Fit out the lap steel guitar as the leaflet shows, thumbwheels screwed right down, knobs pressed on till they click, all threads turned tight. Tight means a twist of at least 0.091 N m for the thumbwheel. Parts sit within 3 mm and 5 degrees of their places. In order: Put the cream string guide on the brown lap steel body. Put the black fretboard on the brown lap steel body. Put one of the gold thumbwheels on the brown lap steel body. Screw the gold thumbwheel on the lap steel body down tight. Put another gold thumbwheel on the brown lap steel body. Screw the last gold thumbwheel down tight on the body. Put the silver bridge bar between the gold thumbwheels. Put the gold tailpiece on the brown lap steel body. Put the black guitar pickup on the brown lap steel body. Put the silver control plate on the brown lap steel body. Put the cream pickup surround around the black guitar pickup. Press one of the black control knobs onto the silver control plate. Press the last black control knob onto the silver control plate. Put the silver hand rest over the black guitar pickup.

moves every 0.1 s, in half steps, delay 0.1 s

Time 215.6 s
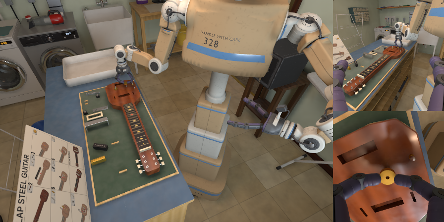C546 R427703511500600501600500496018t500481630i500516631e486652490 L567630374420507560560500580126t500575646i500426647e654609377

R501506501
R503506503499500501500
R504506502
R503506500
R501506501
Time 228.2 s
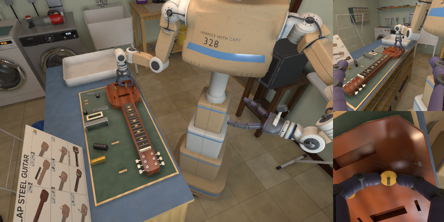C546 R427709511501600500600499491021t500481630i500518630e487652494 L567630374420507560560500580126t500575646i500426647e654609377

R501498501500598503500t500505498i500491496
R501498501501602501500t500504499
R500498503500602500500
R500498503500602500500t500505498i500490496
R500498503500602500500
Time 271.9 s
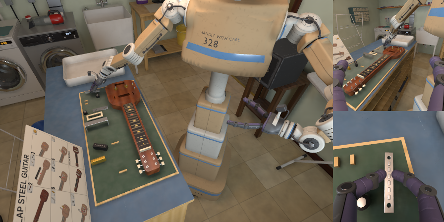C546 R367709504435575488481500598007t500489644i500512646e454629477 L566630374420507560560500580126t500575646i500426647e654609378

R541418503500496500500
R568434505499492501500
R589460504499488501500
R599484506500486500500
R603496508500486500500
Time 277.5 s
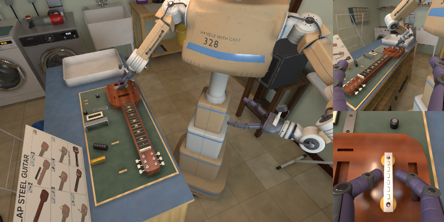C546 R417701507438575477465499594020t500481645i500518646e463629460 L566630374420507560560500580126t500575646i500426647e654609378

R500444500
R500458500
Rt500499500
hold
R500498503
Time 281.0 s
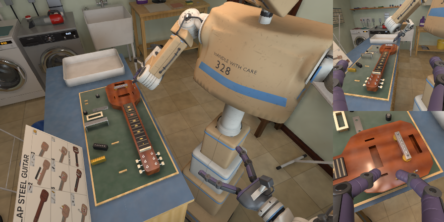C546 R446681497434575500499499600023t500480646i500519646e481633431 L540630321446507584584500554126t500575646i500426647e624609294

hold
hold
hold
hold
hold
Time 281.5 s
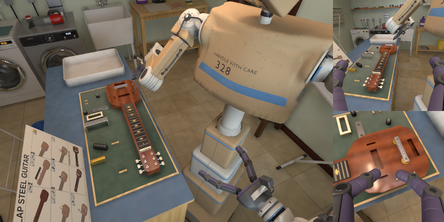C546 R446678497434575500499499600023t500480646i500519646e481633431 L540630321446507584584500554126t500575646i500426647e624609294

R500496500
R493492501500498500500
R482486501501496501500
R467478500501492504500
R452468496501490504500
R441460489501488504500e501502504
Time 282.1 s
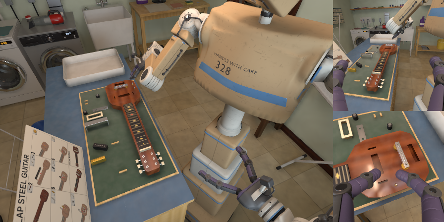C546 R440675497433574498495499600023t500480646i500519646e482635432 L540630321446507584584500554126t500575646i500426647e624609294

R431452482503484506500e497500506
R420446470504480504500e498502507
R417442455504476502500e503506509
R415442435504474502500e504506507
R419446417506472497500e505506506
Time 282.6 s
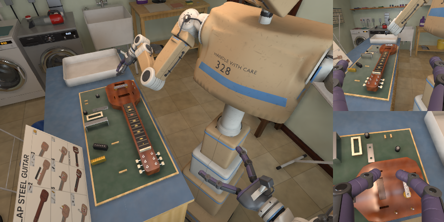C546 R420662488433573488478495597023t500480646i500519646e483637435 L540630321446507584584500554126t500575646i500426647e624609294

R427452398507472496500e505506506
R435460383509474495500e507506504
R447470369507476493500
R455480356506478495500
R463488349502484496500
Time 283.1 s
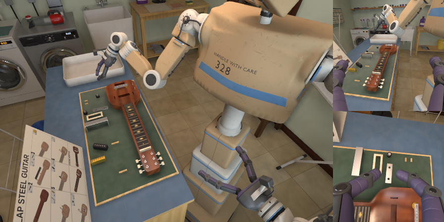C546 R402652457443579480455490589023t500480646i500519646e485640438 L540630321446507584584499554126t500575646i500426647e624609294

R470494342497490500500
R479502339491496503500
R490510343487500504500
R501520349487502504500
R512528363487504504500
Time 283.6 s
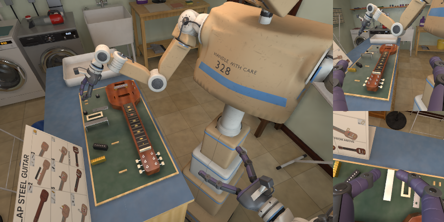C546 R396654415445579475451494587023t500480646i500519646e488641438 L540630321446507584584499554126t500575646i500426647e624609294

R523536375489506502500
R532542388490508504500e513506491
R537546408493508504500e516506491
R541548424493506504500e514506495
R539544439496506504500
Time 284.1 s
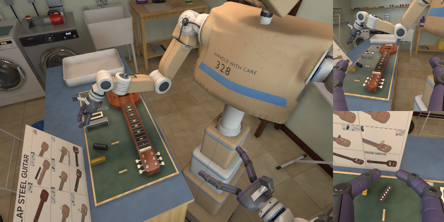C546 R403666385441576473457499590023t500480646i500519646e491643438 L540630321446507584584500554126t500575646i500426647e624609294

R536540453496506504500
R532534464496504504500
R528528474498502504500
R523522481500502503500e500502500
R515514489499502501500
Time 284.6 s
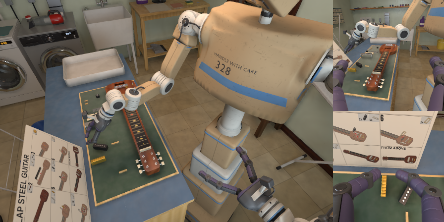C546 R412676373438574474461500592023t500480646i500519646e493644438 L540630321446507584584500554126t500575646i500426647e624609294

R506504497
R504498502
hold
hold
hold
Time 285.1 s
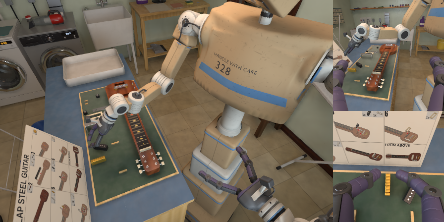C546 R413677372437573474461500592023t500480646i500519646e493645438 L540630321446507584584500554126t500575646i500426647e624609294

hold
hold
R500496503
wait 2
R500534503t500497500i500503500
R500570503
R503584503
R503584503
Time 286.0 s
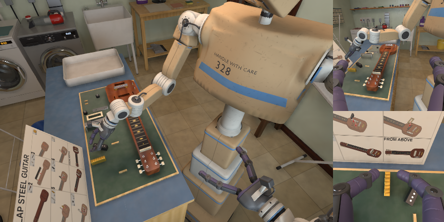C546 R412689372437574474462500592028t500477646i500522646e496646437 L540630321446507584584500554126t500575646i500426647e624609294

R503574503499500501500
R501560501e495494488
R501532501e492494494
R503510503e495494494
hold
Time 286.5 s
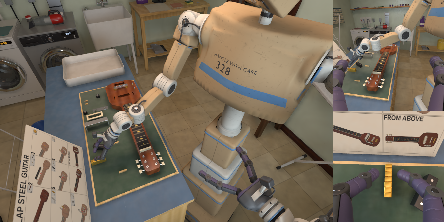C546 R413702372437573474462500592029t500477646i500522646e497645435 L540630321446507584584500554126t500575646i500426647e624609294

hold
R501514504
R501532504
R503538503
R503534503
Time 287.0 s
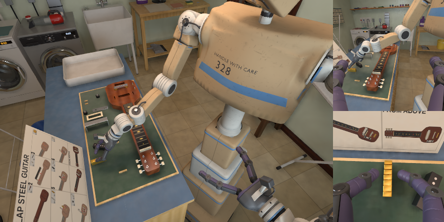C546 R413708373437573474462500592029t500477646i500522646e496644433 L540630321446507584584500554126t500575646i500426647e624609294

R501524501
R503516503
R503508503
hold
R500496503
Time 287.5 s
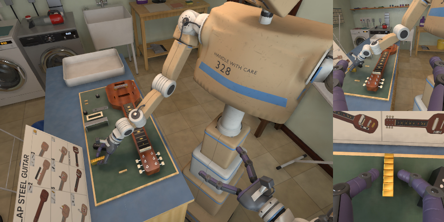C546 R413713372437573474462500592029t500477646i500522646e495643431 L540630321446507584584500554126t500575646i500426647e624609294

Rt500504500i500496500
hold
Rt500504500i500496500
Rt500504500i500496500
Rt500504500i500496500
Rt500504500i500496500
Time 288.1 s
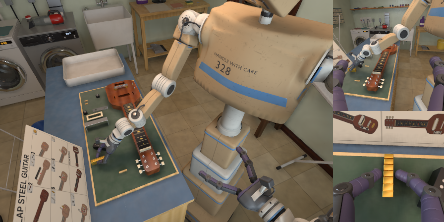C546 R413713373437573474462500592018t500483646i500517646e495643431 L540630321446507584584500554126t500575646i500426647e624609294

Rt500504500i500496500
Rt500499500i500495500
Rt500506498i500491497
Rt500518491i500474486
Rt500530483i500461473
Rt500531481i500458470
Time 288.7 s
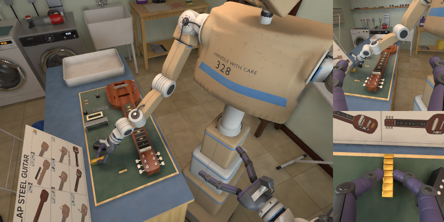C546 R413713373437573474462500592009t500486645i500512646e495643431 L540630321446507584584500554126t500575646i500426647e624609294

Rt500531481i500458470
Rt500530482
hold
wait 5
R501466501
R501436504
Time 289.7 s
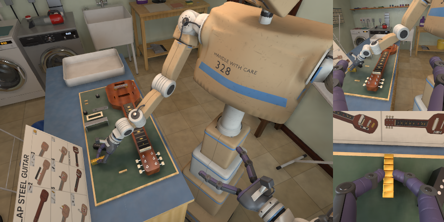C546 R413713373437573474461500592009t500487645i500513646e496644432 L540630321446507584584500554126t500575646i500426647e624609294

R501414513
R503404524e502514537
R502420552
R501448584501500499500
R499472605
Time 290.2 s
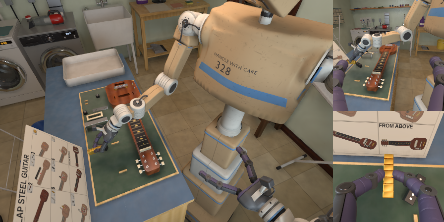C546 R413693380437573474461500592009t500487645i500513646e500649445 L540630321446507584584500554126t500575646i500426647e624609294

R500488609
R502496610501500499500
R503496612e532510546
R502496610501500499500
R502496610501500499500
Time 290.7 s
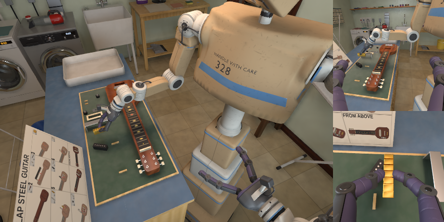C546 R413691409438574474461500592009t500487645i500513646e509653459 L540630321446507584584500554126t500575646i500426647e624609294

R503498612500500497500
R502496608500500497500
R503496612e498498518
R502496608503500497500e488496528
R503496612e479494533
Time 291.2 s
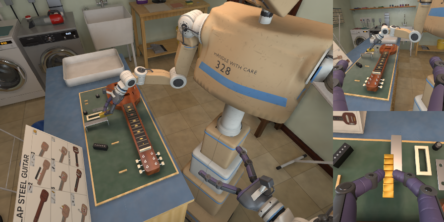C546 R413691438440576475461500592009t500487645i500513646e513653464 L540630321446507584584500554126t500575646i500426647e624609294

R502496608500500497500e475490540
R502496608500500497500
R502496610502500496500
R503496609
R503494609500500497500
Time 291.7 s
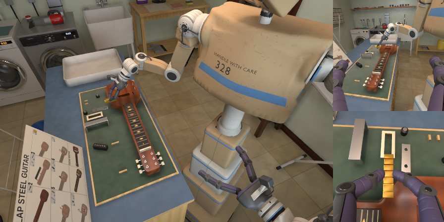C546 R413691467442577475461500592009t500487645i500513646e507649477 L540630321446507584584500554126t500575646i500426647e624609294

R503494609500500497500
R505494611503500497500
R505494611
R505496608
R503496603501502499500
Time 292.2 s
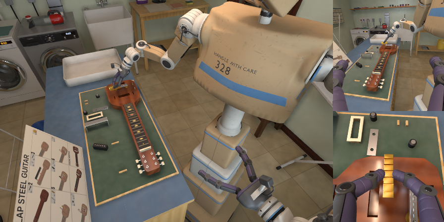C546 R414691497443579476461500592009t500487645i500513646e502639495 L540630321446507584584500554126t500575646i500426647e623609294

R505500599
R506512582503500497500
R505524564
R504532537
R504532516
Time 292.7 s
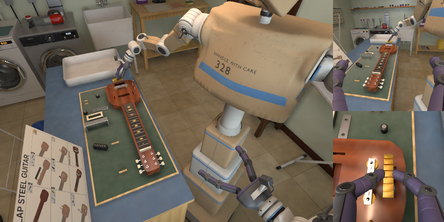C546 R414695518444579476461500592009t500487645i500513646e496627505 L540630321446507584584500554126t500575646i500426647e623608294

R503518503
R503502500
hold
hold
hold
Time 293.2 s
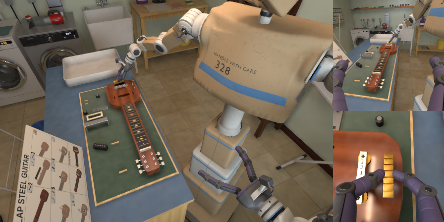C546 R414699519444580477461499592009t500487645i500513646e494627505 L540630321446507584584500554126t500575646i500426647e623608294

R503496500
R503498500
R504498499500502500500
R507500499
R507502499499502501500
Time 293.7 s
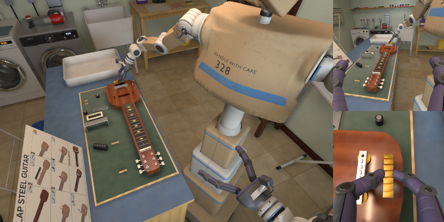C546 R414700519444580477462500592009t500487645i500513646e495627505 L540630321446507584584499554126t500575646i500426647e623608294

R506502500
R504502502
R503500500
R504498499
hold
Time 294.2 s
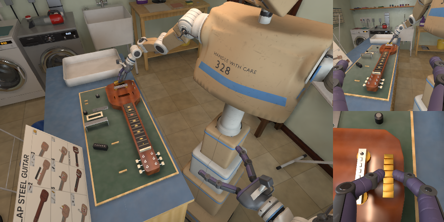C546 R414702519444579477462500593009t500487645i500513646e495627505 L540630321446507584584499554126t500575646i500426647e623608294

hold
R501496501
hold
R501496501
R503498500500500503500
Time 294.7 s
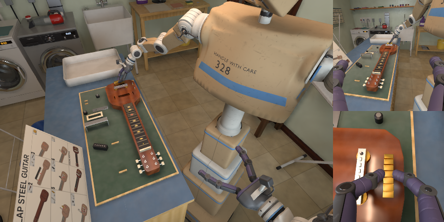C546 R414702519444579477462500593009t500487645i500513646e494627505 L540630321446507584584499554126t500575646i500426647e623608294

R501498499498500504500
R500498497498500504500
R501498499498500504500
R503500500498502504500
R504500502498502507500
